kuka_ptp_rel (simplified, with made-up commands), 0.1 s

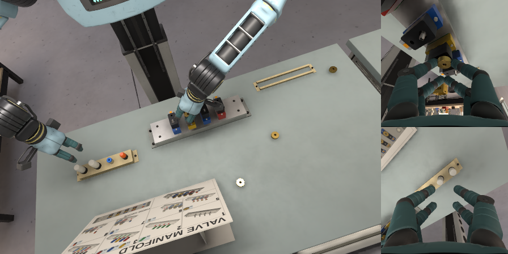R joints 45 69 -55 116 -107 90 -10, 412 -300 170, 0 0 -100, -61 -79 0, 33, tips 18 -24 131, 19 25 131, -19 25 131, -19 -24 131. L joints 78 42 -104 105 -81 59 23, 380 69 119, -22 -36 -90, 85 -53 0, 20, tips 18 17 130, 19 -19 131, -19 -7 127, -19 6 127. Torso joints 848. Base. Camera 765 67 763, -45 1 -89, 29 95 -14

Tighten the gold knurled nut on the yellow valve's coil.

R: PTP_REL {A1 -0.06, A2 0.04, A3 -0.03, A4 0.07, A5 -0.05, A6 -0.08, A7 0.04}
L: PTP_REL {A1 0.58, A2 -3.29, A3 -0.53, A4 -3.11, A5 0.73, A6 4.54, A7 -10.62}
L: GRIP(5.1)
